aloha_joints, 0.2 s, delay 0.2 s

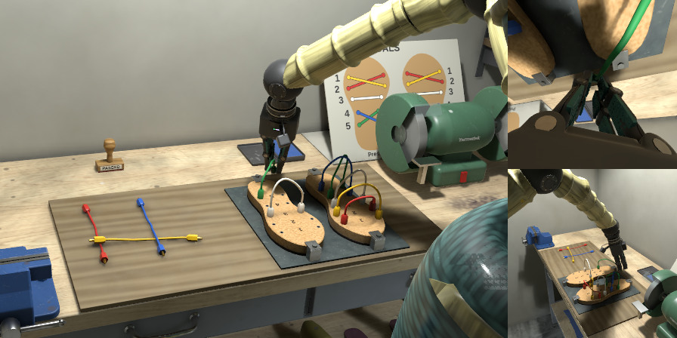R joints 130 23 15 86 -57 -44 81, 898 -379 923, 23 -21 -95, 76 65 4, 13. Torso joints 587. Camera -191 627 1652, 67 -58 -46, -62 -78 8
[2.273, 0.406, 0.266, 1.498, -0.997, -0.765, 1.407, 0.12, 0.587]

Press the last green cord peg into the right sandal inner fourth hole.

[2.288, 0.477, 0.331, 1.461, -0.765, -0.957, 1.535, 0.00, 0.588]
